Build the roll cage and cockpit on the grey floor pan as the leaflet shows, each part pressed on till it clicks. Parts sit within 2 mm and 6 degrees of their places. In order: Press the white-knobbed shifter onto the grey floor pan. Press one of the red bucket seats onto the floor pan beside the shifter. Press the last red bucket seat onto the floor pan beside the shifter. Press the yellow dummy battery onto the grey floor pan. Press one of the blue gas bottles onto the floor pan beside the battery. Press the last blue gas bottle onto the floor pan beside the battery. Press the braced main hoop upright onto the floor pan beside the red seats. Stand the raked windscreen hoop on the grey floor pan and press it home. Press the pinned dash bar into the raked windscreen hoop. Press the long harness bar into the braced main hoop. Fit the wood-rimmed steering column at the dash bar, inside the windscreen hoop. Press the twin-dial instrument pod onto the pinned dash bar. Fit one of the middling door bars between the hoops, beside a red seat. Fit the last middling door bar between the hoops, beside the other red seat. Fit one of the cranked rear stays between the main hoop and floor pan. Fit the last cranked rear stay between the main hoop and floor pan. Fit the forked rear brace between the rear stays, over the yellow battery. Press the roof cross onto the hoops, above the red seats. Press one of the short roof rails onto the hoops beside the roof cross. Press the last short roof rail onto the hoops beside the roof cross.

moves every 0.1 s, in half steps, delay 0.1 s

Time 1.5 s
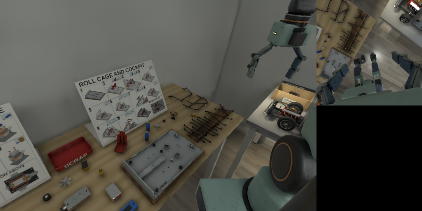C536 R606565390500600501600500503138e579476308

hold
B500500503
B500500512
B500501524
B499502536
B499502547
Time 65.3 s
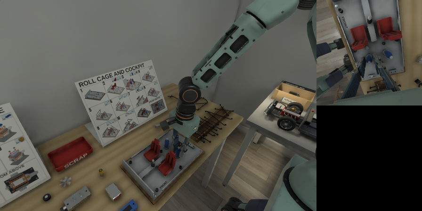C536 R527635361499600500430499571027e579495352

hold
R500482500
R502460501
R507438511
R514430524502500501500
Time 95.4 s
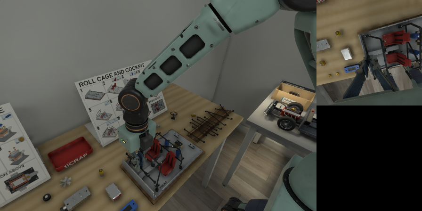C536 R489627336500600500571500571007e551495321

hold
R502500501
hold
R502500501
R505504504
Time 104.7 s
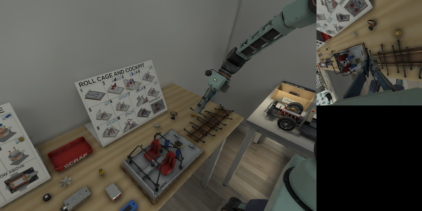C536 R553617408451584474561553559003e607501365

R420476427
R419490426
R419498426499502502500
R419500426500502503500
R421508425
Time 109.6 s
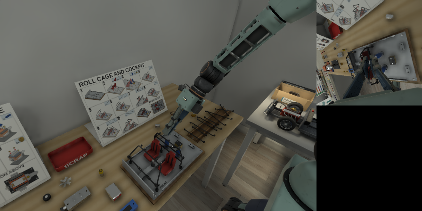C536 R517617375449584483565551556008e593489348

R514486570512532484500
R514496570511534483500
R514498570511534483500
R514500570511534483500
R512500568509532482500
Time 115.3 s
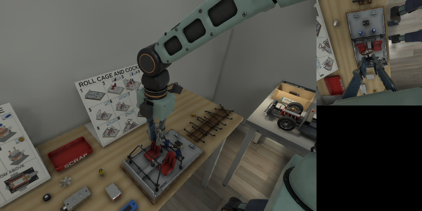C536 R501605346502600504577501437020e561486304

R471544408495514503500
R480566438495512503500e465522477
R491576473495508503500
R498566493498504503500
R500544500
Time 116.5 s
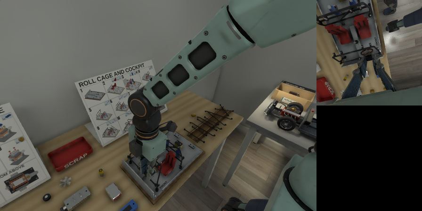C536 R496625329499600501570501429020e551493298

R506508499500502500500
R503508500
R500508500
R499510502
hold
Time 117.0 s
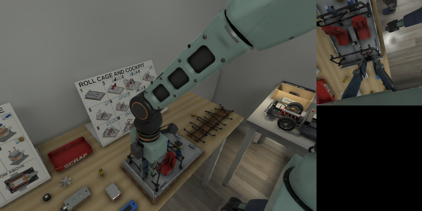C536 R497627329500600501570501428020e550493298

hold
hold
R500506500
R500512500
R500514500
R500518500
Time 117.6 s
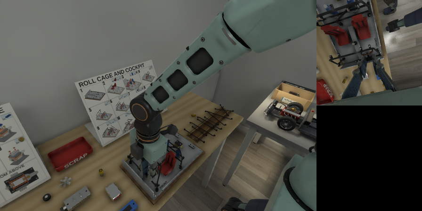C536 R497628329499600501570501428020e549494298

hold
R500516500
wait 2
R500506500
R500498500
R500496500
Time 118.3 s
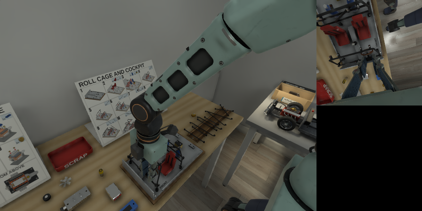C536 R497628329499600501570501428020e549494298

hold
hold
R500498500500500500510
R500500500500500500508
hold
hold
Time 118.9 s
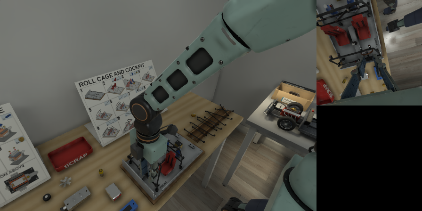C536 R497628329500600501570501428028e549494298

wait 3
R500482500
R500462500500498500500
R501436506500492500500
R502420517500486500500
R504428547500480500500
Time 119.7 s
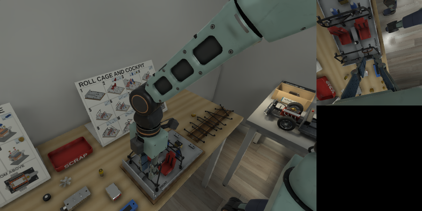C536 R497618330499600501572501431028e557488299

R508446577500476500509
R510470597500472497500
R509486604498472499500
R510496607500470500500
R511500608500470500500
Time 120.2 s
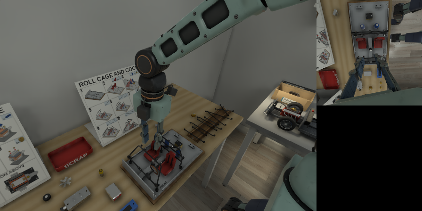C536 R499607350500600500585500448037e558488307

R510500607502470501500
R511502605502470501500
R510502607502470501500
R511504606500470500500
R511514605501470498500
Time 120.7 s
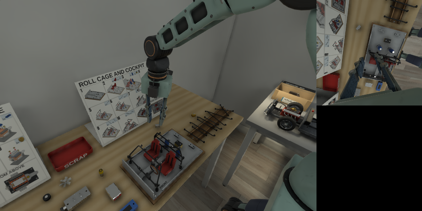C536 R502607379500600500597500474037e554493323

R510528600502470501500
R508550590502470501500
R507570575502472501500
R506584548502474501500
R503586528502476501500
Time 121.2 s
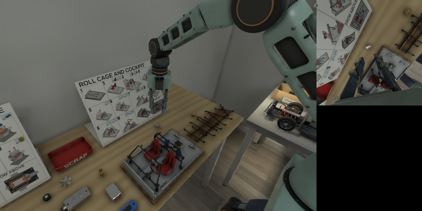C536 R505620406500600500600500504037e549508344

R500572513502482501500
R499550502502490501500
R500524497
R500508497
R500500500502500501500
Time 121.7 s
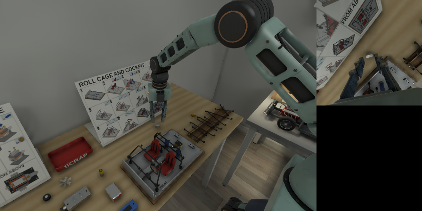C536 R505634408500600500599500516037e547514348

hold
hold
hold
hold
R498520499
R498538499498498499500
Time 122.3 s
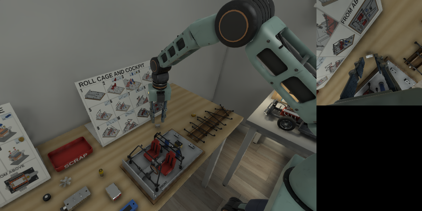C536 R505635408500600501599500516037e546514348

R500542500
R502534501
R501518498
hold
R500500500
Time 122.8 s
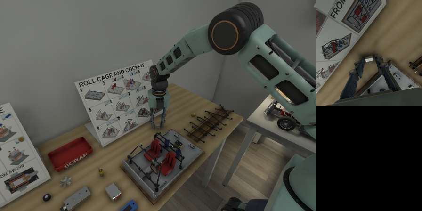C536 R505642408500600500599500517037e545519350

hold
R500500500500500500463
R500500500
hold
hold
hold
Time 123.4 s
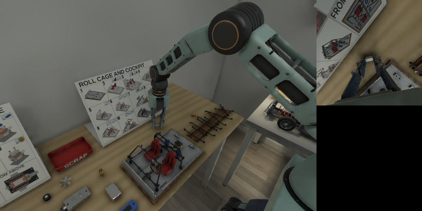C536 R505642408500600500599500517025e545519350

hold
hold
hold
R500482500500498500500
R500462500500492500500
R501446498500480500500
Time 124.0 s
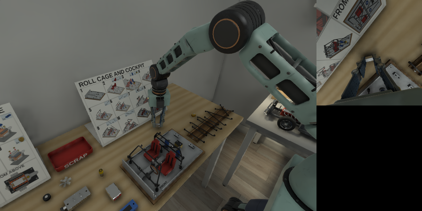C536 R505638408500600500598500519025e546516349

R500440497500468500500
R498438493500464500500
R497440488500462500500
R495444481500462500500
R494446475498462499500
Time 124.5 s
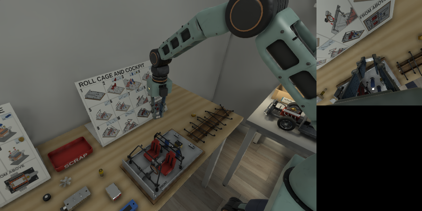C536 R505622405499600501587500550025e552507346

R492450468498462499500
R491456463500464500500
R491466457500464500500
R490472451498462499500
R488480450498462499500
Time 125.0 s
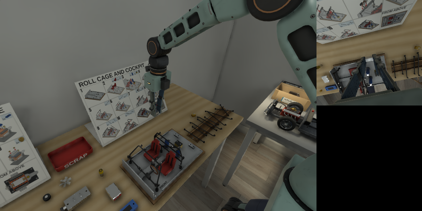C536 R503612396500600501567500574025e556500341

R488484447500464500500
R489490446500464500500e505482471
R487494446500462500500
R487498446498462499500
R488500444498462499500
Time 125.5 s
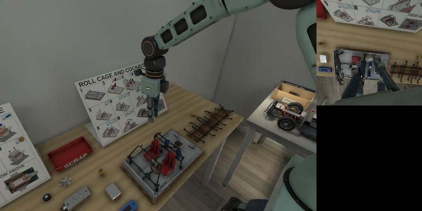C536 R499609380500600501533499594025e559494333

R489500446500464500500
R488500444500464500500
R488500447500462500500
R487500446500462500500
R488500444498462499500
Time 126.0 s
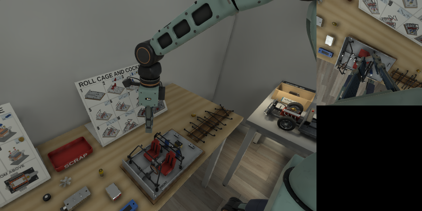C536 R496609367500600501502499600025e560492329

R488500444498462499500
R488502444499464502500
R488502444499464502500
R486506443500462500500
R486512443500462500500
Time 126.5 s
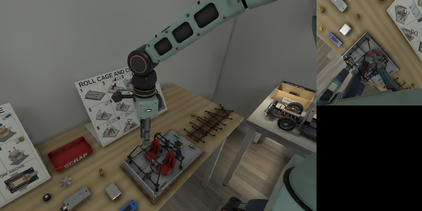C536 R492610350500600501464499593025e560490325

R488520444500464500500
R490526449499464502500
R491540460499462502500
R494548472500466500500
R497548485498476499500
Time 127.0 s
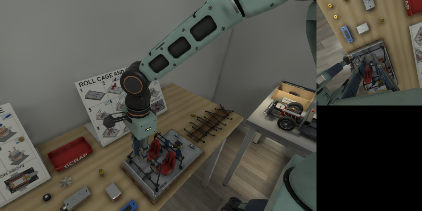C536 R489619338499600500435499576025e556492324

R498536496500486500500
R499518502
R502506501
hold
hold
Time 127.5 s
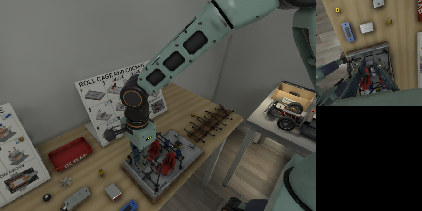C536 R489623338499600500430499571025e554494325

R500504500
R500508500
R500510500
R500508500
R500508500
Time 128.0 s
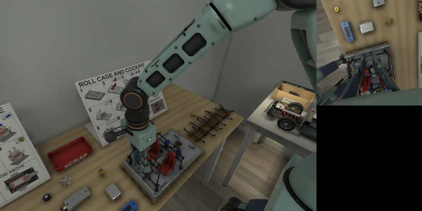C536 R489625338500600500430499572025e553495326

R500508500
R500506500
hold
hold
R498506499
R498512499
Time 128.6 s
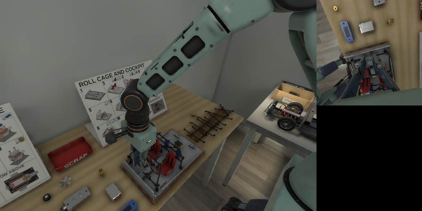C536 R489626338500600500430499572025e552496326

R500516500
R500518500
hold
R498518499
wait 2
R498506499
R498498499
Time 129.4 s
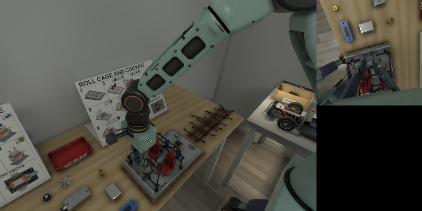C536 R489627338499600501430499572025e552496326

R498496499
hold
hold
R498498499499498502510
R498500499499498502508
hold
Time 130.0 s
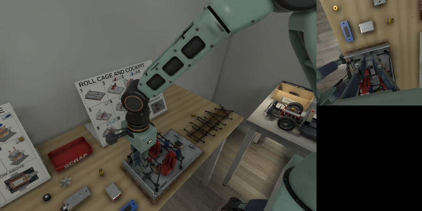C536 R489627337499600500430499571028e552496326

hold
hold
R502484501500502500500
R503464502500506500500
R513444510500516500500
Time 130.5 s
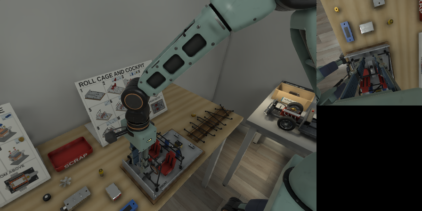C536 R489623338499600500431499572033e554494325

R527436521500528497500
R543446536500536497500
R554464548500538500478
R559482554500536500500
R561492555498536499500
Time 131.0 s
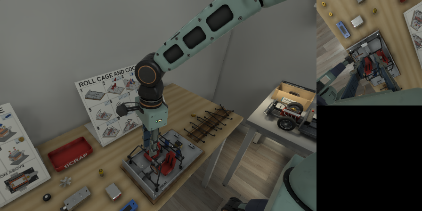C536 R501611348499600501457499590024e566486323

R559498551498536499500
R559500554501536498500
R560500553501538498500
R559500554500538500500
R558500553500536500500
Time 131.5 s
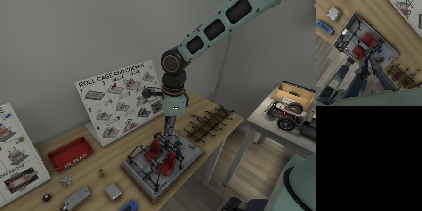C536 R517610362499600500490500599011e574483325

R559500551500536500500
R557500550501536498500
R557502550501536498500
R558504553500538500500
R558508553500536500500
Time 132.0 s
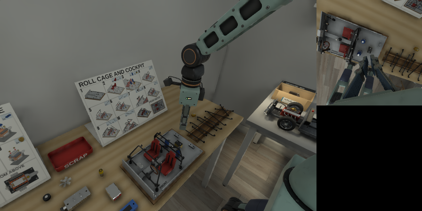C536 R533611376499600501524500597011e579483328

R558518553500536497500
R554530551500536497500
R548542546500536500500
R543556539502538501500
R531568529503536500500
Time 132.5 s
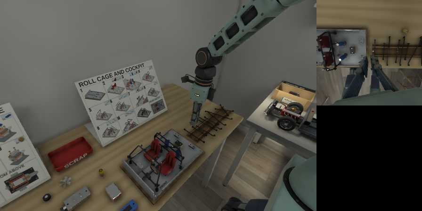C536 R547620389499600500556500583011e577486336

R518574516501534498500
R508564506501526498500
R503548502500516500500
R500524500
R500508500
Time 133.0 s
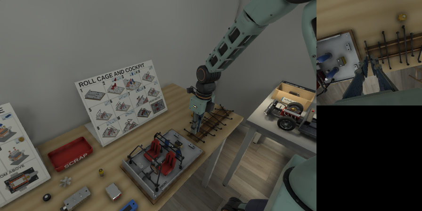C536 R550635392500600500571500570011e571493345

hold
hold
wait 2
R498514499
R498530499
R500534500501500498500
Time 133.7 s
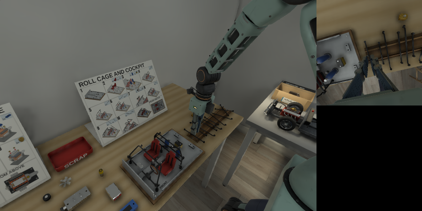C536 R549637391500600500571500570011e570495347

R502526501
R500514500
hold
R500500500
hold
R500500500500500500489
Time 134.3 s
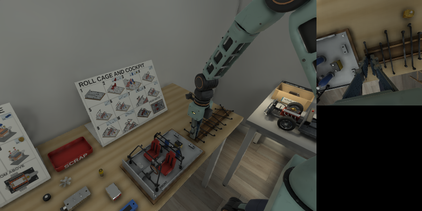C536 R550642391500600501571499570011e568497348

hold
hold
hold
hold
hold
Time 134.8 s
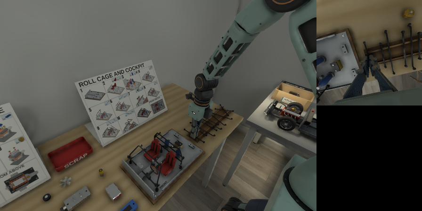C536 R550642391500600501571499570003e568497348

R500482500500498500500
R500460500500494500500
R497436498500482500500e523466462
R492422494500470500500e529460454
R481416488500464500500e530462452
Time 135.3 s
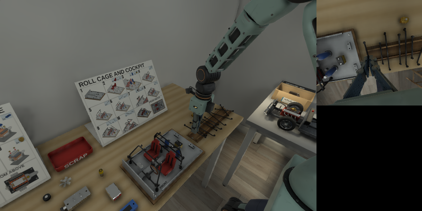C536 R549629391500600502562499579003e573490341

R470422484498462499500e525468456
R456436475498462499500
R442450470498464499500
R436464465500464500500
R431476461500462500500
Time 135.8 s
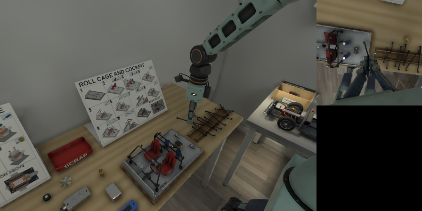C536 R536613384500600501531499595003e577484331

R429488461499462502500
R429496461499464502500
R429498461499462502500
R428500459500462500500
R429500461500464500500
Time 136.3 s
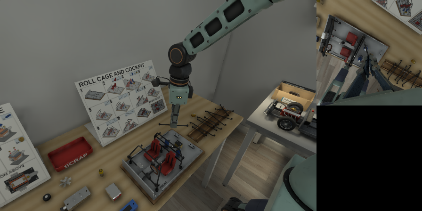C536 R517611373500600501496499600003e571486330

R427500463499464502500
R427500463499462502500
R426500465499462502500
R422500469500462500500
R425506479502462501500
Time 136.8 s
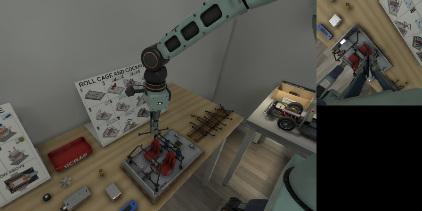C536 R499611364500600500465500594003e564490331

R444534497500462503500
R467564512499464502500
R486580514499466502500
R497576508500470503500
R502558501502480501500
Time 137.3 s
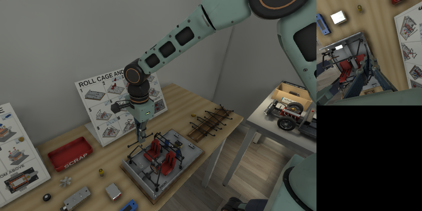C536 R488627365500600500434500575003e552502339

R500538500502490501500
R500518500
hold
R502500501500500500500
hold
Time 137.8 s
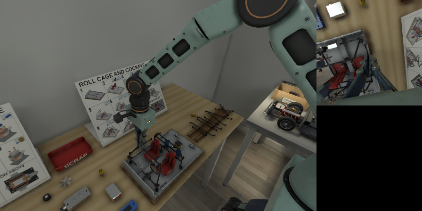C536 R488632365499600501430499572003e550504340

R501502498
R507504491
R514506486500498500500
R510506490
R502506497
R500508500
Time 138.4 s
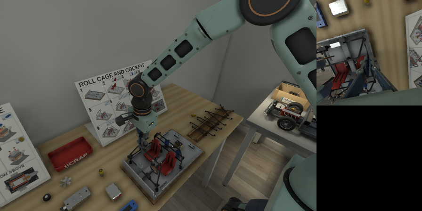C536 R490633363499600501429499571003e551503339

R499508502
R500506500
hold
hold
R500508500
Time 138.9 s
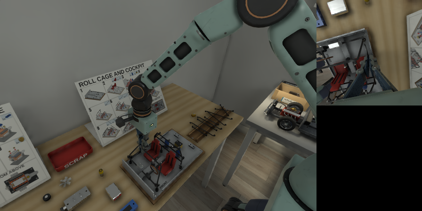C536 R490634363499600501430499571003e550504340

R500514500
R500516500
R500518500
hold
hold
R500508500
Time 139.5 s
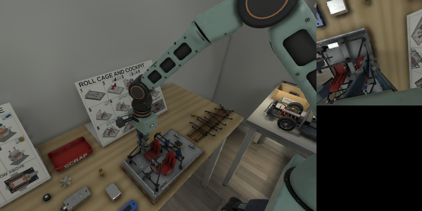C536 R490635363499600501430499571003e550504340

R501498498
R501496498
hold
hold
R500498500498500499510
R500500500500500500505
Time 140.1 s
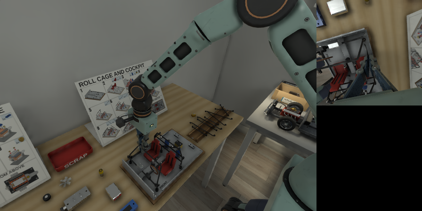C536 R490635363499600500430499571005e550504340

hold
hold
hold
R500482500500502500500
R500460500500504500500
